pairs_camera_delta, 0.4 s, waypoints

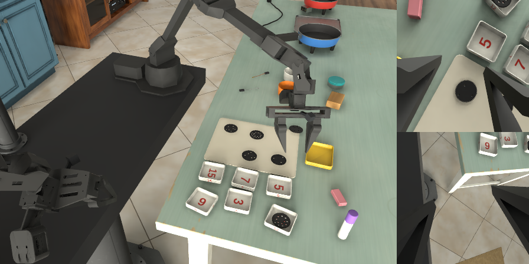R -187 128 598, 45 38 81, 89 -17 -42, 66. L 245 39 812, 0 98 20, -100 -1 1, 50. Camera 635, 0 -76 -64

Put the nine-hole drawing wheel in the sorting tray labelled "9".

R: position x=+0 y=+0 z=+0 rotation rx=+0.1 ry=+0.1 rz=+0.0 | L: position x=+48 y=-87 z=+119 rotation rx=+0.6 ry=+9.9 rz=+8.0 grip=+4
